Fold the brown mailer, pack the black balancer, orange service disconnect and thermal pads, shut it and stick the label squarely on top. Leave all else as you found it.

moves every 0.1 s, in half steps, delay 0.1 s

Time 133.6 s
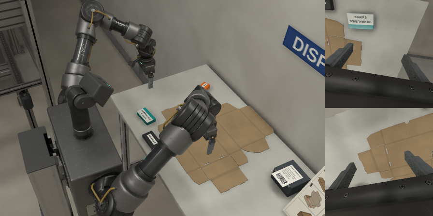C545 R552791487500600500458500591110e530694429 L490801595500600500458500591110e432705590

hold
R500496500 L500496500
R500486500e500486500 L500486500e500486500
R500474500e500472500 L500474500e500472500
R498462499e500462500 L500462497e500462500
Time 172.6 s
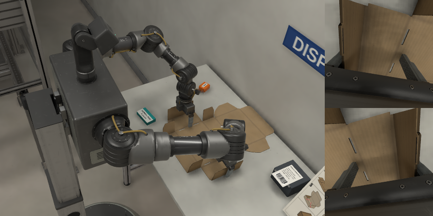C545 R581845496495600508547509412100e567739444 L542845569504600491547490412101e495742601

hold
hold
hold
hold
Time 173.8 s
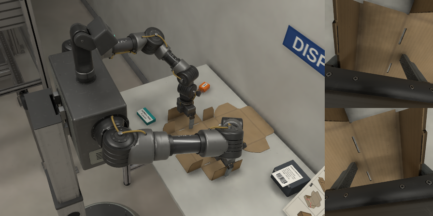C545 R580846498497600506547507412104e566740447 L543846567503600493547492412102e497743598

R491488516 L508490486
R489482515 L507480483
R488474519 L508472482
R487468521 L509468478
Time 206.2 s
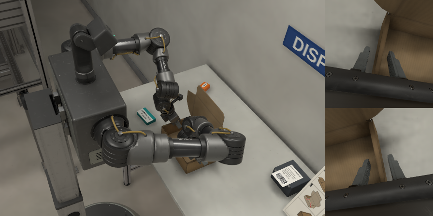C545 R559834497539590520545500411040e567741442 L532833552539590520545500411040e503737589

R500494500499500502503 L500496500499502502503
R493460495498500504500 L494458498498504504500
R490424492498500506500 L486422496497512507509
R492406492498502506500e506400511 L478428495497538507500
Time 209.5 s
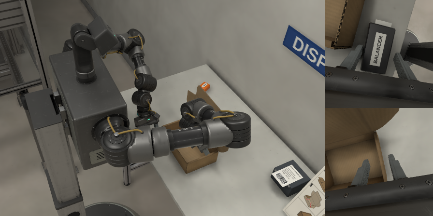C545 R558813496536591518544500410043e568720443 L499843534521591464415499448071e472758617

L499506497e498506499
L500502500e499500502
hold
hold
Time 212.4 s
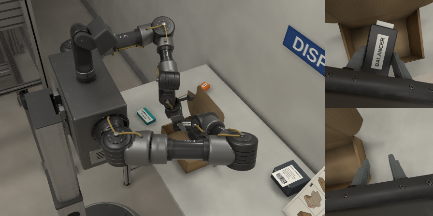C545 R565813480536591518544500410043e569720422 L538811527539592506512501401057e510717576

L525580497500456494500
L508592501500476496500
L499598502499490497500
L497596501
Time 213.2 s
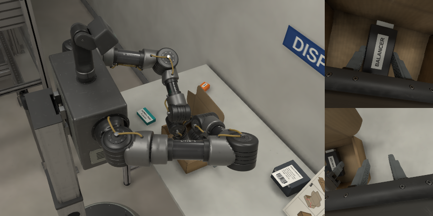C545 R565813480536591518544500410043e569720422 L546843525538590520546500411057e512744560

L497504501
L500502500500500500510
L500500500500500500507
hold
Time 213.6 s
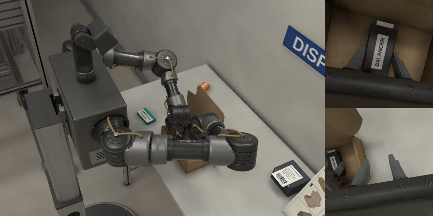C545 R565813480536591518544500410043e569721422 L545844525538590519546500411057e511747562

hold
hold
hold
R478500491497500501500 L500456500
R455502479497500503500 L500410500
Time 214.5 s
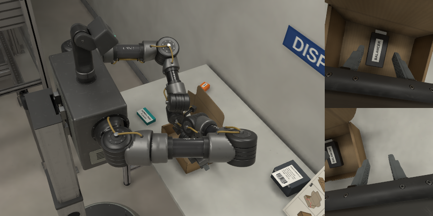C545 R556813476535592517544500410043e569720426 L545826526538590519545499411064e513728563

L456462588
L453472597498498504500
R500498504 L454476598498496504500
L456478599498496504500
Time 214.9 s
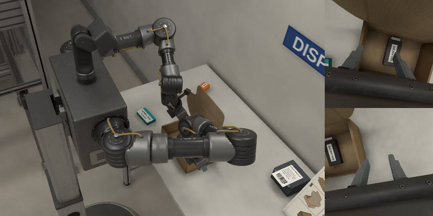C545 R554813475536591518544501410043e569720427 L536814543537591519547499412067e508716579

L463480597497496501500
L471484600497494501500
L478492604498494504500
L485500607498494506500
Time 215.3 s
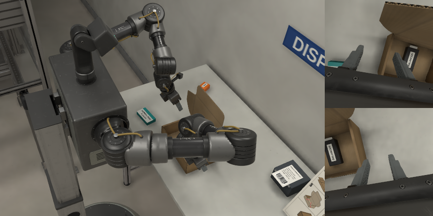C545 R554813474536591519544501410043e569720427 L529810562535592518550498413067e495712602

L501512605496492505500
L516522600497490503500
L532530594498488504500
L546536587498486506500
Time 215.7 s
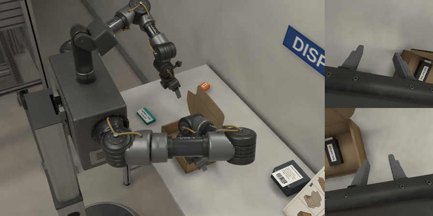C545 R554813475536591518544501410043e569720427 L529812587531593518555498417067e479715619

L558538579498484506500
L567536574498484504500
Re500498500 L573532568497482503500e538524471
L578526563496482505500
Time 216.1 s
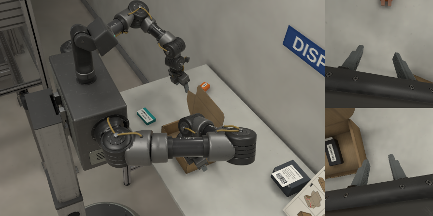C545 R554813475536591518544501410043e569720427 L541820605525595519564499423067e479722619

L582520558498482506500
L579516551498482506500
L554508531499488502500
L522502509
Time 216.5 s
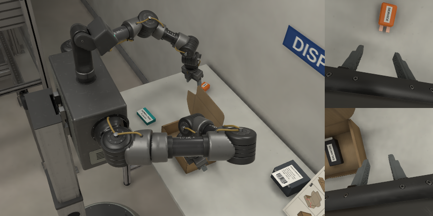C545 R554813475536591518544501410043e569720427 L555825617518596519573500432067e491729608

hold
hold
hold
hold
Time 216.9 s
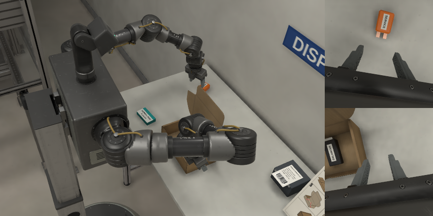C545 R554813475536591518544501410043e569720427 L560825620517597520575500434067e493730605

L503500497
R501502498 L503500497
hold
hold
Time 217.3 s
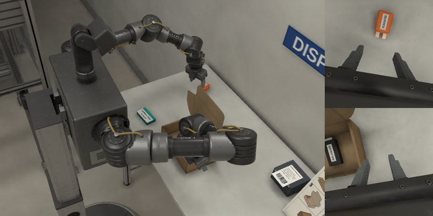C545 R554813475536591518544501410043e569720427 L561825620517596520575500434067e494730605

hold
L501500498
B503500500
B513500503
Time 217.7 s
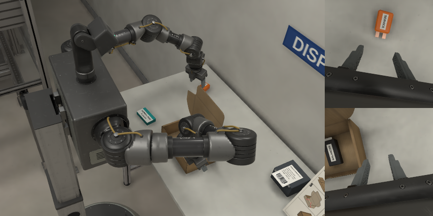C545 R554813475536591518544501410043e569720427 L561825619517596520575500434067e494730605

R502500501 B526500506
B533500507
B529500506
B516500504
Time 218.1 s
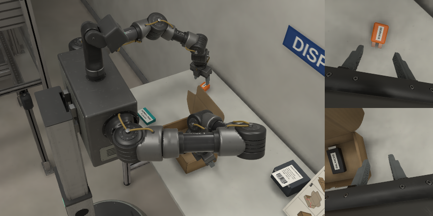C545 R562813480536591519546501411043e578720432 L567825625518596520576500435067e501730610

hold
hold
hold
hold
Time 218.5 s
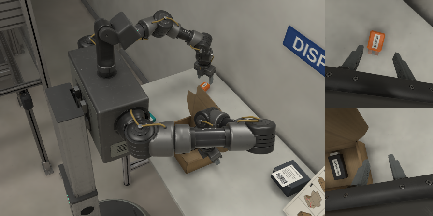C545 R568814484535592519546501411043e583720436 L572826629516597520577500436067e502729613

hold
hold
hold
L505504502499500502500
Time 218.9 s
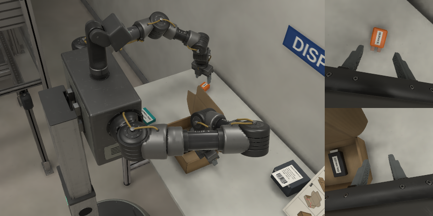C545 R566813483536591519546501411043e582720435 L570825628517596520577500436067e503730612

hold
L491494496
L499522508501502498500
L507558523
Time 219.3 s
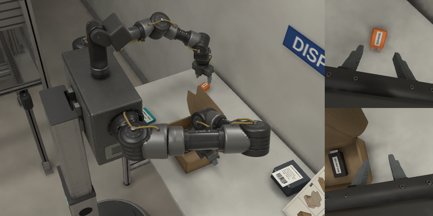C545 R566813482536591519546501411043e582720435 L569825628517596520577500436067e504730611

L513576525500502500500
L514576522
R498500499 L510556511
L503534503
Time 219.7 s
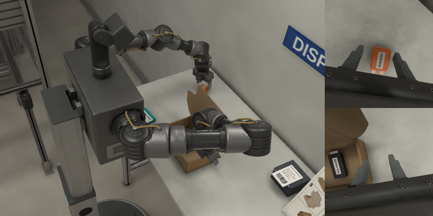C545 R567814483536592519546500411043e582720435 L572841633517597520576500435067e507743605

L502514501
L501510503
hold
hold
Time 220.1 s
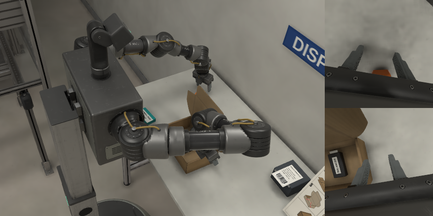C545 R566813483536591519546501411043e582720435 L573845633517596520576500435067e508749600

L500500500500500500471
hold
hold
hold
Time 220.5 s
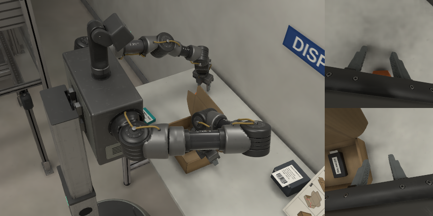C545 R566813483536591519546501411043e582720435 L573845633517596520576500435046e509749600

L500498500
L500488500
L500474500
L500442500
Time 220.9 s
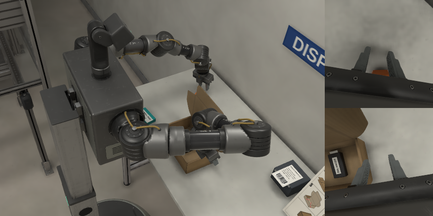C545 R566813483536591519546501411043e582720435 L573843633517596520576500435038e508748600

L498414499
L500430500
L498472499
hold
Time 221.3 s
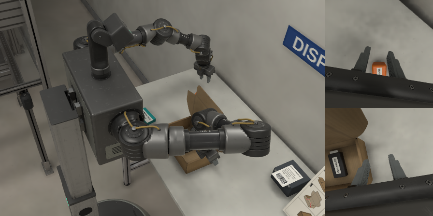C545 R566813483536591519546501411043e582720435 L573830633518596520576500435038e506736608

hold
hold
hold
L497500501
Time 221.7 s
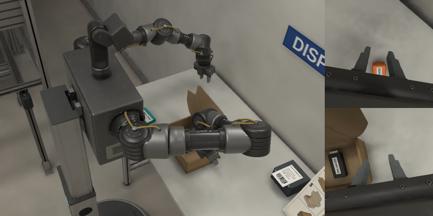C545 R566813483536591519546501411043e582720435 L573830633517596520576500435038e506736608

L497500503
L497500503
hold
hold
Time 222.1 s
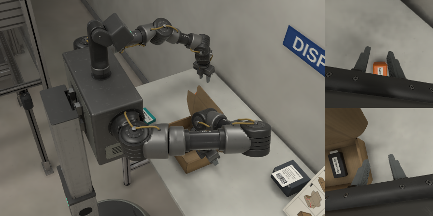C545 R566813483536591519546501411043e582720435 L572830634517596520576500435038e506736608

L498496495500500500508
L484486471500494500500
L472476446499488502520
L465472432499486502500
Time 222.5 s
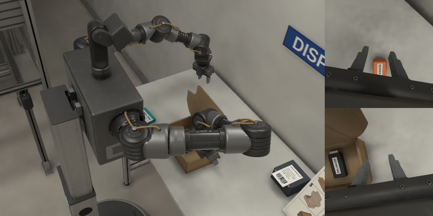C545 R566814483536591519546501411043e582720435 L570828629517596520578500437053e504734610

L466476430500484500508e489468515
L466490428500482500500e492484508
L468504433500484500500
L479508458499490502500
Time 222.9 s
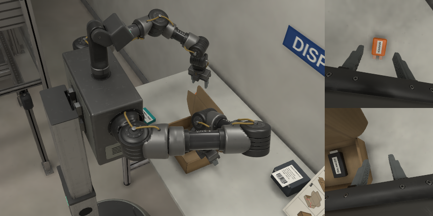C545 R566814483536591519546501411043e582721435 L563824614514596523585500447066e501728614

hold
hold
hold
L508534506500496500500
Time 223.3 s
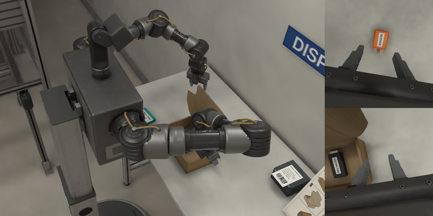C545 R566813483536591519546501411043e582720435 L561825611513596523586500450066e502729614

L516568514500492500500
L516584518500492500500
L513578519
L506558516
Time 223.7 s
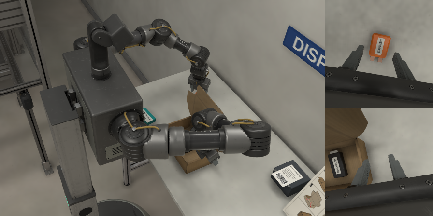C545 R566813483536591519546501411043e582720435 L564839614512597523589500454066e504738609

L502532510
L500516504
L502506501
hold
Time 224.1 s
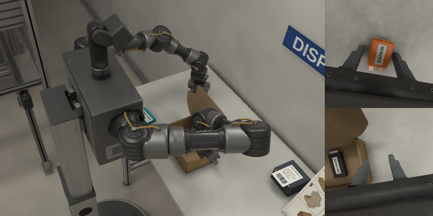C545 R566813483536591519546501411043e582720435 L564845616512597523589500454066e505745606

hold
hold
L500500500
L500500500500500500473
hold
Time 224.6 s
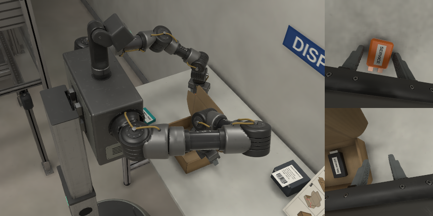C545 R566813483536591519546501411043e582720435 L565846616512597523589500454066e505745606

hold
hold
hold
hold
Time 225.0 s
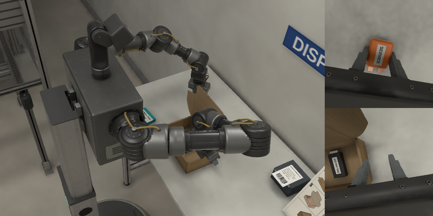C545 R566813483536591519546501411043e582720435 L565846616512597523589500454044e506745606

L500498500
L500486500
L500468500
L500436500
L498414499e492434523
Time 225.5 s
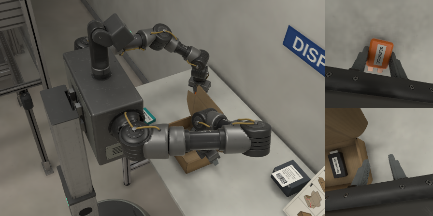C545 R566814483536591519546501411043e582720435 L565841616512597523589500454044e505743607

L498438499
L498478499
hold
hold
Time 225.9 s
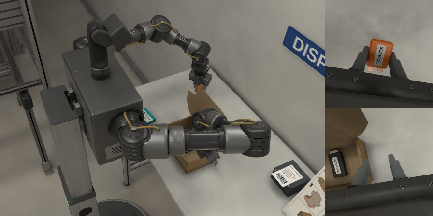C545 R566813483536591519546501411043e582721435 L564831616512597523589500454044e504734610

hold
hold
L459492484499504497500
L419486466499510497500
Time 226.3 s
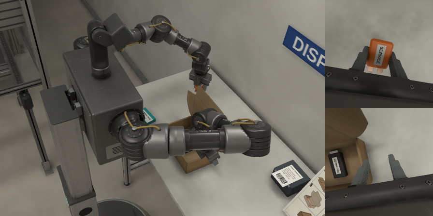C545 R566813483536591519546501411043e582720435 L564831615512597523588500453044e504734610

L404480459499514497500
L406476456498514499500
L413470446498516499500e460470537
L425464438500518500500
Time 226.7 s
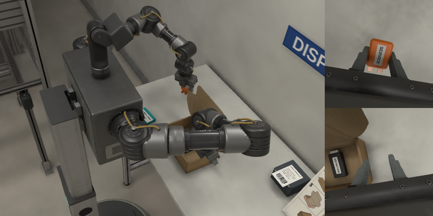C545 R566813483536591519546500411043e582721435 L544826607517596521583498445044e492730623

L432460432499522502500
L437458426500524500500
L446458419500524500500e517470486
L457460411500524500500e543448462
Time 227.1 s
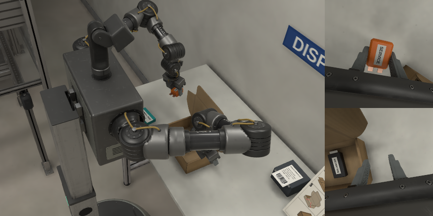C545 R566813483536591519546501411043e582720435 L529818592521596518573497432044e489724626

L471466404499526502500e561448442
L484474399501526503500e569464428
L500488393501524503500e578466408
L511502396501520503500e577478401
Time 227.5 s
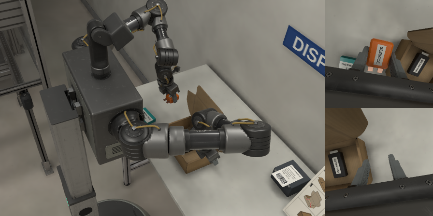C545 R566813483536591519546501411043e582720435 L524812574523596515561498421044e500714615

L525510400501516503500e568498401
L536518404499514502500e556516409
L542530411499512502500
L542542420500510500500
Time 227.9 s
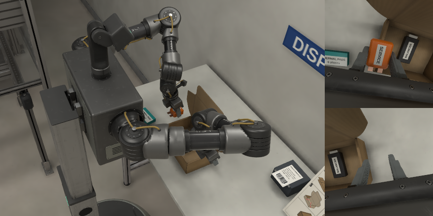C545 R566813483536591519546501411043e582721435 L530815550523597512549500413044e515713594

L531568446500508500500
L516590474
L504602495e497600497
L499598502e492592503
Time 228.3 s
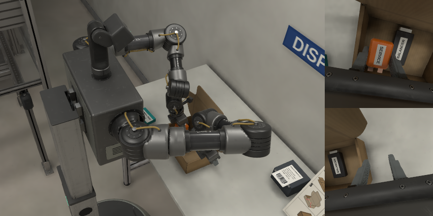C545 R566813483536591519546501411043e582720435 L536830539523597512546500411044e520726582

L496572505
L498538504
L499518502
L498510499
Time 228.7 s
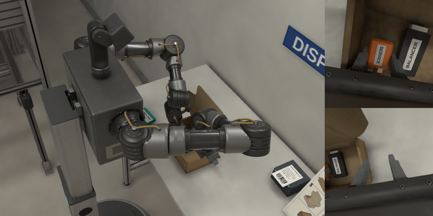C545 R566813483536591519546501411043e582720435 L535844540523597511546500411044e519741582

hold
L499500502500500500510
L501500503500500500507
L500500500
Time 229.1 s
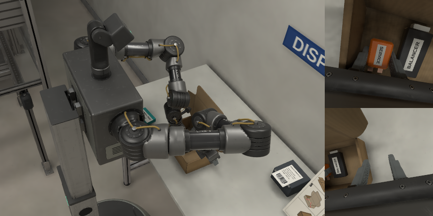C545 R566813483536591519546501411043e582721435 L535845540523597511546500411044e519742582

hold
hold
hold
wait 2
L500456500
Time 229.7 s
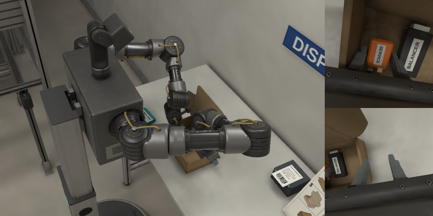C545 R566813483536591519546501411043e582721435 L535845540523597511546500411051e519742582

L500414500
L500398500
L495404502500504500506e501416507
L478422521500522500500
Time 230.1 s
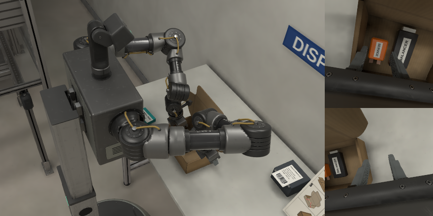C545 R566813483536591519546501411043e582721435 L535833540523597511546499411051e520731583

L458442545499542497509
L448460567499550497500
L450476578498552499505
L455490585498554499500
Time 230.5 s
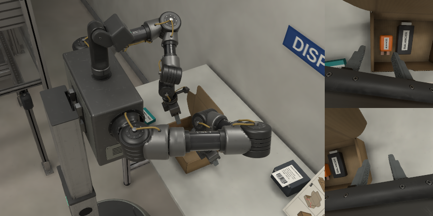C545 R566814482536591519546501411043e582721435 L528817548527596505521499402060e513719598

L464498587499556497505
L470506592501556498500
L475510592503554499504e368518599
Re500502500 L476516592502552501500e374512577
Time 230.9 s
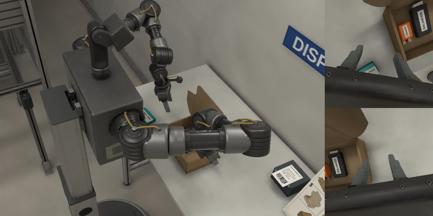C545 R566813483536591519546501411043e582721435 L520816567528596493481498402070e488722626

L481522592502550501503e385512556
L482526595502548501500e400514543
L481526592502544501500e418508531
L479526591502542501500
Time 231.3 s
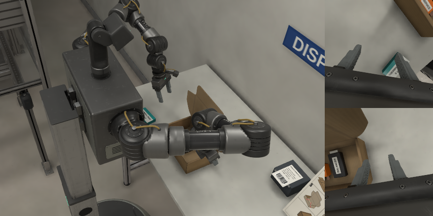C545 R566813483536591519546501411043e582721435 L516820588523596485446499416077e464725640

L479524587504538502500
L486514555502522501500
hold
R501500498 L500500500
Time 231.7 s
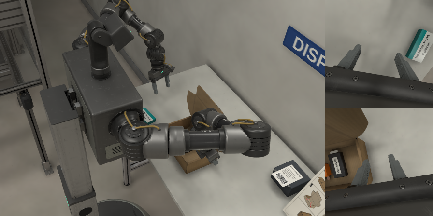C545 R566813483536591519546501411043e582721435 L512825604518597481428500431077e453726643

hold
hold
hold
B497500498
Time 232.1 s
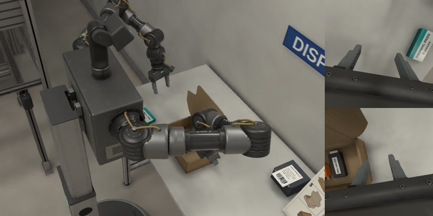C545 R566813483536591519546501411043e582721435 L512825605518597481427500432077e453726643

B486500494
B471500487
B458501480
B449501475
